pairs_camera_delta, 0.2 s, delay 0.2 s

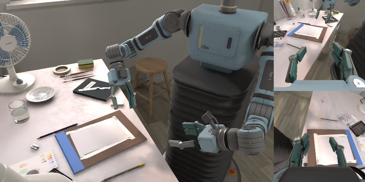R -51 55 980, 19 95 -23, -88 6 -47, 63. L 147 150 813, -67 8 74, 65 -42 63, 80. Camera 1459, -1 -84 -55

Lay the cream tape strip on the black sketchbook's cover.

R: position x=-31 y=-32 z=-20 rotation rx=-7.4 ry=+0.4 rz=+5.8 grip=+18 | L: position x=+0 y=+0 z=+0 rotation rx=-0.1 ry=+0.0 rz=+0.0
